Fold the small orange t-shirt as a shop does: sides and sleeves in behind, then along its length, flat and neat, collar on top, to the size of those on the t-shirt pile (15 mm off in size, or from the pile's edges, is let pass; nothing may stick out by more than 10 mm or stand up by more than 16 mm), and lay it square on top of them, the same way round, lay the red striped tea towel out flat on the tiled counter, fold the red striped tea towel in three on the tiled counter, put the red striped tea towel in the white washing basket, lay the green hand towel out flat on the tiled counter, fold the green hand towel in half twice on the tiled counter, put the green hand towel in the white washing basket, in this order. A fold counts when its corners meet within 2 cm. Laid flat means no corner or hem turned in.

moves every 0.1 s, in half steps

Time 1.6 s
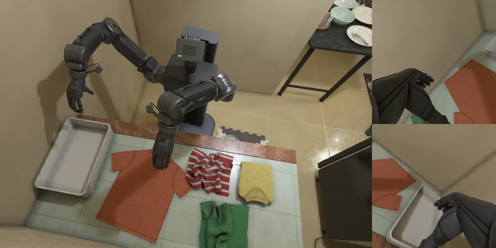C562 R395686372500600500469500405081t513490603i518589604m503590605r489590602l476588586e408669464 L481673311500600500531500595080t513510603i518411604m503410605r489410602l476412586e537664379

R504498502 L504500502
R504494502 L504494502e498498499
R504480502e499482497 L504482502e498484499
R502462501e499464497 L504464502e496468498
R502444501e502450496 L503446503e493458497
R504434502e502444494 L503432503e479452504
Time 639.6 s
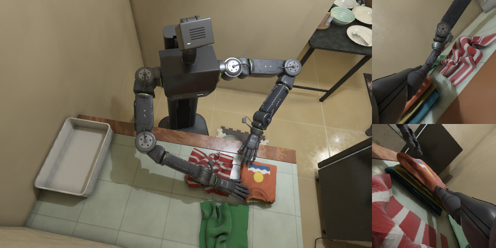C562 R561761297536593489589462473025t547587563i522621581m504629585r485624578l466603571e458712337 L580753341484592464537539585024t547413562i522380582m504371585r485379582l467397572e635698435

Rr500497504
hold
hold
Rm501497504
L499502502
Ri500493507 L499504502
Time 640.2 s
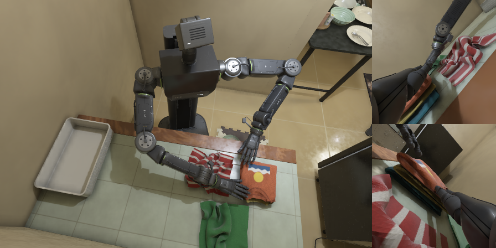C562 R561761297536593489589462473025t547587563i522621581m504629586r485622581l466603571e458712337 L581753341484592464537539584024t547413562i522380582m504371585r485379582l467397572e635698435

L499508502
L497510501
L497512501
L497512501
Rm500497503 L497512501
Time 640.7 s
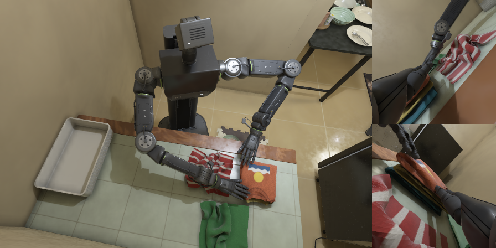C562 R561761297536593489589462473025t547587563i523621581m504629586r485622581l466603571e458712337 L581755341484592464537539585024t547413562i522380582m504371585r485379582l467397572e635699435

Rr500499501 L497510501498500499500
L497510501
L497510501
L498512499
Ri499493507 L500512500
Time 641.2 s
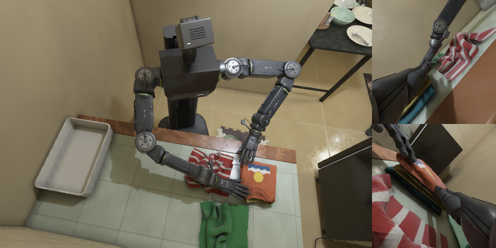C562 R561761297536593489589462473025t547587563i523620581m504629586r485622582l466603571e458712337 L580758341484592464537540584024t547413562i522380582m504371585r485378582l467397572e635700434

L500512500
Rr500500501 L499512502
Rm500498503 L497512501
L497510501498500499500
L497512501
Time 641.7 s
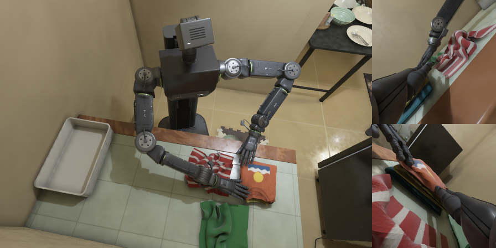C562 R561761297536593489589462473025t547587563i522621581m504629586r485622582l466603571e458712337 L580760341484592463537540584025t547413562i522380582m504371585r485378581l467397571e635701433

Rm500499502r500499501 L497512501
L498510499
Rm500499501 Lm500501502r500501502
Lr500502503
R497500501500500500500m500499500 L498500499500500500500m499501502
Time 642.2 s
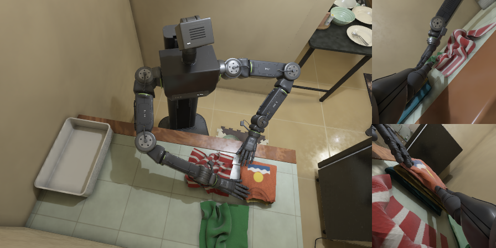C562 R561761297536593489589462473025t547587563i522620581m503629586r485622582l466603571e458712337 L580761341484591462537541583025t547413562i522380582m504370585r485376580l467396571e635701433

L499500502
L499500502r500503503
R497502501m500500499r500500499 Lr500503503l499501501
Ri500495505m500501498 Lm499501501r500503503
Rm500501497 L497502501
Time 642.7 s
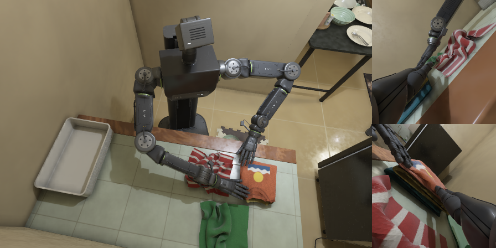C562 R561760297537592489588461473023t547587563i522619583m504628587r485621582l466603571e458712337 L581761341484591462537541583025t547413562i522380582m504371586r485378581l466397571e635701433

Rm500501497 Lm499501500r500503504l500501501
Ri500496504m500501496
Rm500502495
Ri499496503m500502494 L499504502r500504504
Ri499496503m500500499
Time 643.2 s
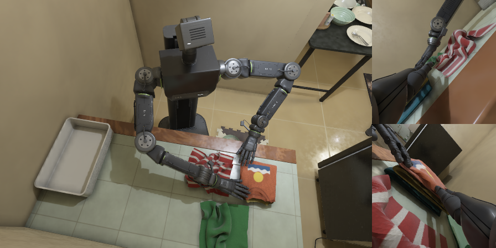C562 R561760297537592489588461473025t547587563i523619582m504630582r485622581l466603571e458712337 L581761341484591462537542583024t547413562i522380582m504371585r485378582l466397572e635701433

Ri499497504m500499502
Rm500499504 Lm499500501l500500501
Ri499496504 L497506503
Ri499496504
L499504502504500500500m499501501l500500499
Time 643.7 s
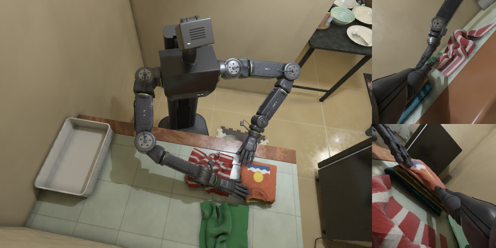C562 R561760297537592489588462473025t547587563i522620582m504629585r485622581l466603571e458712337 L580761341484591461537542583025t547413562i522380582m504371585r485378581l466397572e635701433

Ri499497503 L499504502l500499499
hold
Rm500499501 Lm499501501r500505505
L497506501502498501500m499502501l500499499
hold
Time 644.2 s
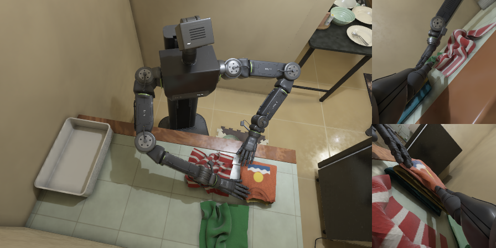C562 R561760297537592489588462473025t547587563i522620582m504629585r485622581l466603571e458712337 L581761341484591462537541583024t547413562i522380582m504371585r485378581l466395570e635701433

hold
Ll500501500
L498504504m499502502r500505506
Ri499498503 L498494504m499502503l501502501
Rm499499501 L498480504m499501502r500506506
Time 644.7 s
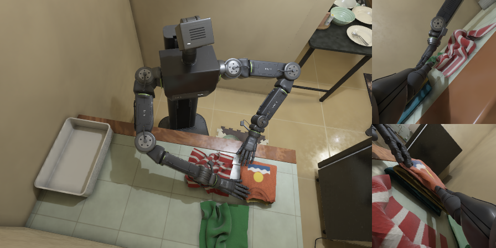C562 R561760297537592489588462473025t547587563i522621581m504629585r485622581l466603571e458712337 L581761341484591462537541583024t547413562i522380582m503372586r485378582l467397571e635701433

L499466502504500500500m499501502l500502502
L499458502m499500501l500501502
L503460499502498501500m500499499r500501502
Ri500497502 L508466497502494501500m501499499r500498498
L523472492502490501500r500496496l500499499
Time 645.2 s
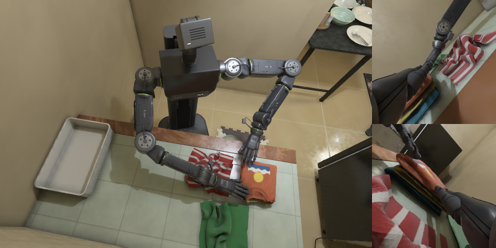C562 R561760297537592489588461473025t547587563i522620582m503629585r485622581l466603571e458712337 L582753340485592464535540585024t547413562i522380582m503371586r485382585l467398573e635698436

L542478488500488500500r500496496
Rm500499501 L555484482500486500500
L561488480498484499500
L559494480500484500500
L556500481500484500500r500500499
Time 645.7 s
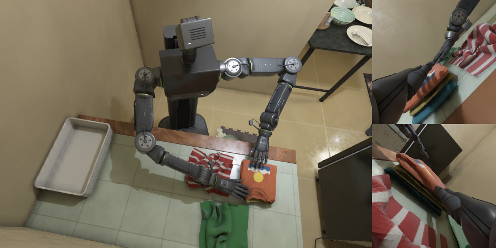C562 R561760297537592489588462473025t547587563i523620581m503629585r485622581l466603571e458712337 L594751336488592462525539588024t547413562i522380582m504371586r485378582l467397572e635697438

Ri499498503 L551504483500484500500
L548508486498484499500r500500499
Rm500498502 L543510486498486499500
L538514488500488500500
L527512492501492498500r500500501
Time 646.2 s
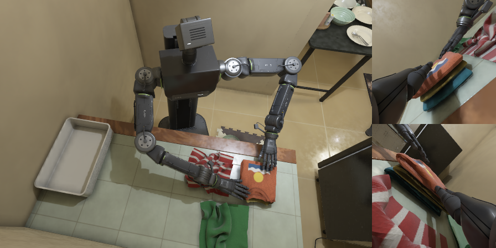C562 R561760297537592489588462473025t547587563i522620581m503629586r485622581l466603571e458712337 L603753333491592461517540590024t547413562i522380582m504371586r485378581l467397571e635697438

hold
L504502500
hold
Rm501499501
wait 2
Ri500498502 L497502501
Rm500499502 L496506500
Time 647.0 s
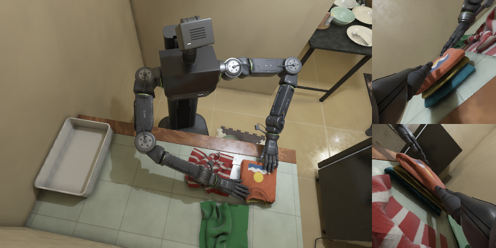C562 R561760297537592489588462473025t547587563i523620581m504629585r485622581l466603571e458712337 L605754333493592461516539591024t547413562i522380582m504371586r485378582l467397571e635697437

L496510500
L497510501
L497510501
L497510501498500499500
Ri499498503 L497510501
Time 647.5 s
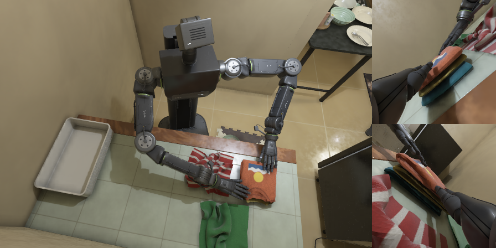C562 R561760297537592489588462473025t547587563i523621581m504629586r485622581l466603571e458712337 L605757332493592461516540590024t547413562i522380582m504371586r485378582l467397571e635698436

L497510501
L497510501
L497510501
Ri500498502m500499501 L497510501
Ri500497502 L497510501
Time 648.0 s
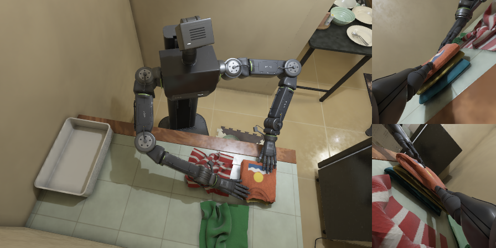C562 R561760297537592489588461473025t547587563i523621582m504629586r485622581l466603571e458712337 L605759332493592461516540590024t547413562i522380582m504371586r485378582l467397571e635699435

Ri500498502 L497510501
Ri499498502 L497512501498500499500
L497512501
L497512501m500501500
Lr500501500
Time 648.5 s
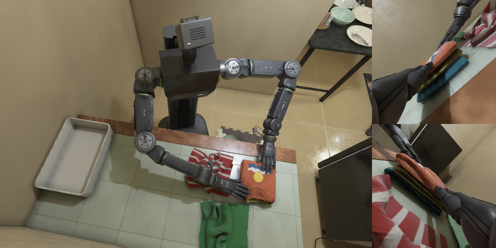C562 R561760297537592489588462473025t547587563i522621581m504629586r485622581l466603571e458712337 L605761332493591459516541590025t547413562i522379581m504370585r485378581l467397571e635700435

hold
R497498501500500500500 L497498501500500500500
L499498502m500502502r500501502
Lm500502503l499500501
Lr501502502
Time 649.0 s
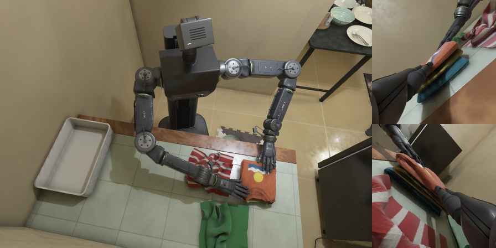C562 R561760297537592489588461473025t547587563i522620581m504629586r485622581l466603571e458712337 L605761332493591459516542589025t547413562i522379581m504371585r485378581l466396571e635700435

Ll500500501
Rm499498500 Li501501501
hold
L497502503502498501500r500501502
Rm500498502 L497504503i500501501
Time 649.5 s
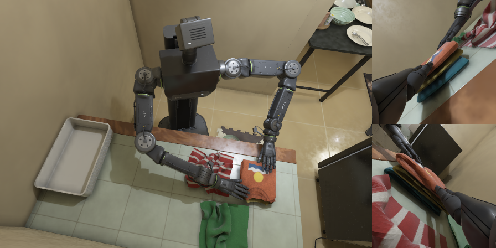C562 R561760297537592489588461473024t547587563i522620581m503628585r485622581l466603571e458712337 L605761332493591459516542590025t547413562i523379581m504371585r486378581l467397572e635699435

Rm500498503 Ll500500499
L499506502r499502502l500500499
L499506502m499502502l500500499
Rm500499502 Ll500500499
Ri500498502 Ll500500498
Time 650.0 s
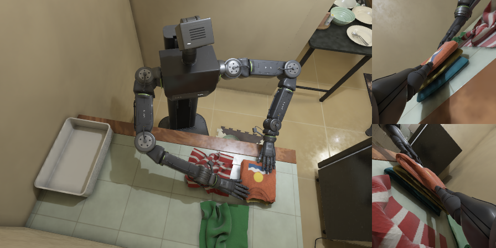C562 R561760297537592489588461474024t547587563i522620581m503628586r485622581l466603571e458712337 L605761332493591459515542590025t547413562i523379581m504371585r485378582l467398573e635700435

Rm501500501 L499506502l500500498
Rm501500500 Li499501501l499498494
Lm499502503l500499496
Ri500499502 L498506504l499497493
R499500502m500501500 L498506504i500501502
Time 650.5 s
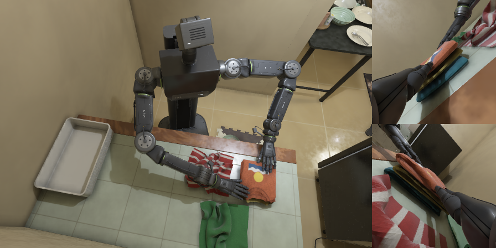C562 R561760297537592489588461473025t547587563i523621581m504629586r485622581l466603571e458712337 L605761332493591459515542590025t547413562i522379580m503370585r485378581l466395567e635700435

Ll499498498
L499506502503500499500m500503503l500501504
Ri500499501 Ll501503506
Rm500499501 Li500502502r500503503
hold
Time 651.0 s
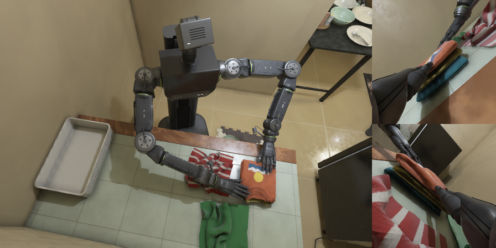C562 R561760297537592489588461473025t547587563i523621582m504629586r485622581l466603571e458712337 L605761332493591459516542589025t547413562i522379581m504371585r485378581l466396571e635700435

Li500502502m500503504
Ri499498501
R499496502 L497502503i500502502m500504504r500503504l500501501
R499484502m499499500 L497492503m500503503
R499470502 L497480503i500502502m500503503
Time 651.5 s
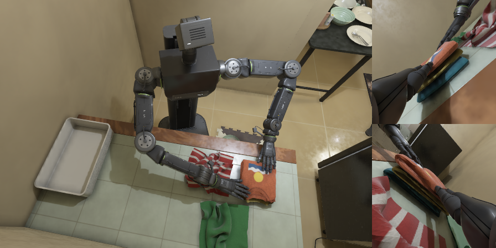C562 R561759297537592489588462473024t547587563i522619582m503628586r485622581l466603571e458712337 L605760332493591459515542590024t547413562i522380582m504372586r485379583l466397572e635700435

R497458501i500499502 L498468504
R497452503i500501500m500501500 L497460503
R496452505 L497458503i500499499m500500499r500499499
R492456508i500501499 L500458500502500501500m500498498r500498497l500499500
R484460513501502503500m501500499 L507460499504502500500
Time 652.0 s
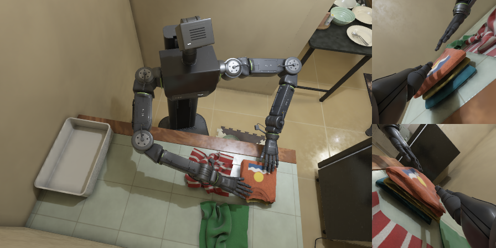C562 R560750297537592489588462473025t547587563i522620582m503629586r485622581l466603571e456707336 L605753332493592460515540590024t547413562i522380582m504372587r485379583l466396571e635697437

R473462521m501501498 L517464496507504499500m500498498
R461464531502504505500e460458496 L529466493510506498500
R451468538m500501498e451460498 L541468491510506498500
R447470538502504505500e447466501 L549468488510506498500
R445472537502504505500 L550468489510506498500
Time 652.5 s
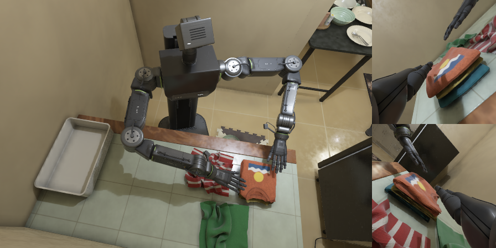C562 R552743303533594488589465470024t547587563i522620582m504627588r485622581l466603571e447699335 L613746330493594467519534592024t547413562i522380582m504371585r485379582l466397572e635696438

R444472535503504503500 L548466490510508498500
R445472531503506503500 L544464493512508498500
R446476529503506503500 L539460495512508498500
R450478526503506503500 L534460497512508497500
R450478524501506503500 L530460500511508496500
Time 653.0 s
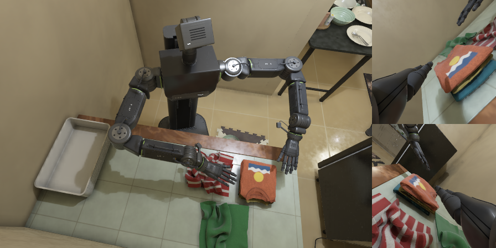C562 R541738309531594488588467466024t547587563i522620582m504627589r485622581l466603571e435696337 L622739329493597476525525593024t547413562i522380582m504371585r485379582l466397572e635696435

R453480523501506503500 L527462503511508496500
R454482522501506503500 L524462504510508498500
R455486520501504503500 L523464503510506498500
R458486517501504503500 L521466502510506498500
R466490514 L518470503508504497500
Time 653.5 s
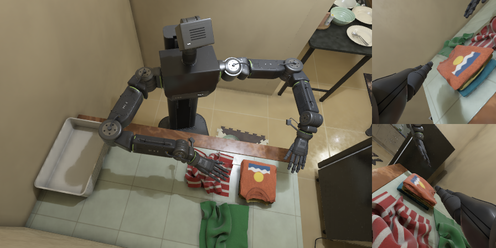C562 R532735313529595487587469463024t547587563i522620582m504627589r485622581l466603571e426694340 L628732330494598483530518594024t547413562i522380582m504371585r485379582l466397572e635696433

R476492509 L509480504
R489496506
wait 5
L497496503
hold
hold
hold
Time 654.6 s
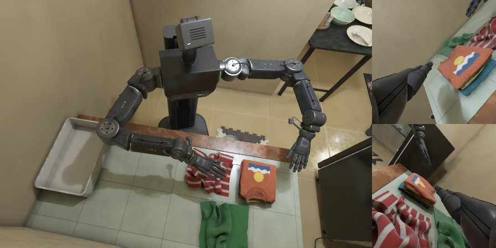C562 R530734314528595488587469462024t547587563i522620582m504627589r485622581l466603571e423694341 L629730330494599485531516594024t547413562i522380582m504371585r485379582l466397572e635695432

L496494500504496506500
L494492498508492512500
L495488496509488519500
L493488495510484522500
L493488497511482524500
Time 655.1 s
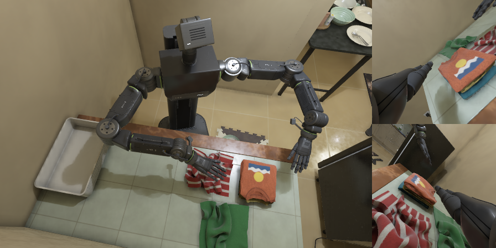C562 R530734314528595488587469462024t547587563i522620582m504627589r485622581l466603571e423694341 L628728329486598489524514596024t547413562i522380582m504371585r485379582l466397572e635696430

L491488496513482525500
L489490495512482527500
L489490495514480528500
L487492494516478529500
L485492494515478530500
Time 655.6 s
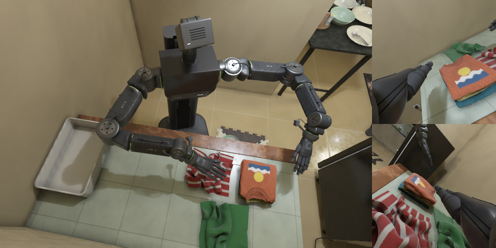C562 R530734314528595488587469462024t547587563i522620582m504627589r485622581l466603571e423694341 L626727328469595495509509599024t547413562i522380582m504371585r485379582l466397572e635696427

L485494494515478530500
L485494494516478533500
L485496494516478533500
L483496493516476533500
L483498495518476534500
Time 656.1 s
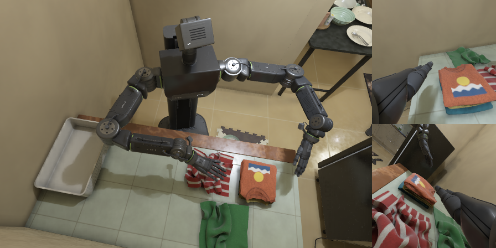C562 R530734314528595488587469462024t547587563i522620582m504627589r485622581l466603571e423694341 L623726327448585499492497600024t547413562i522380582m504371585r485379582l466397572e635697424

L483498495518476534500
L480500496517476536500
L480500496515476535500
L478502495516476533500
L478502495516478533500
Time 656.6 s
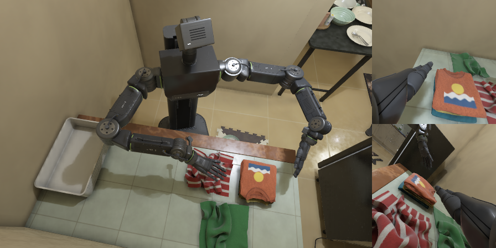C562 R530734314528595488587469462024t547587563i522620582m504627589r485622581l466603571e423694341 L618725325427568497477478595024t547413562i522380582m504371585r485379582l466397572e635698423

L478504495516478533500
L478506495516478533500
L478512495515478530500
L477518497515478530500
L477520497514480528500
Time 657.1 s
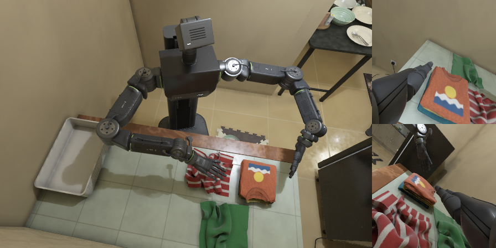C562 R530734314528595488587469462024t547587563i522620582m504627589r485622581l466603571e423694341 L613727324414549492469461587024t547413562i522380582m504371585r485379582l466397572e634699423

L477524497514480528500
L477524497513482525500
L479526498511482524500
L478524499512484523500
L481522498509486519500
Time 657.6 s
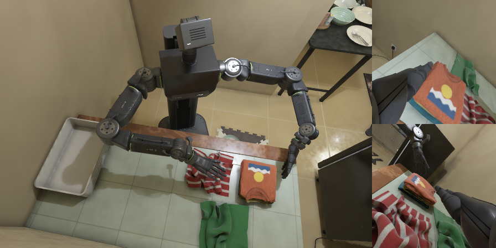C562 R530734314528595488587469462024t547587563i522620582m504627589r485622581l466603571e423694341 L609732322407533483467447578024t547413562i522380582m504371585r485379582l466397572e634701424

L487514501507492514500
hold
L495500502501498503500
hold
L497498501
